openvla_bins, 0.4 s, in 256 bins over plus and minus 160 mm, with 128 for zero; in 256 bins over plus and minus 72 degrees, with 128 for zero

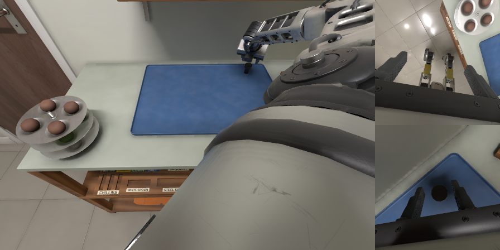R 293 -305 752, 30 3 95, 88 37 -29, 52. L -395 -55 102, 0 61 79, 63 -61 48, 110. Base. Head -51 52. Camera 480, 0 -62 -79

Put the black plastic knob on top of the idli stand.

128 139 143 129 128 128 120 128 128 128 128 128 128 255 128 128 128 128 128
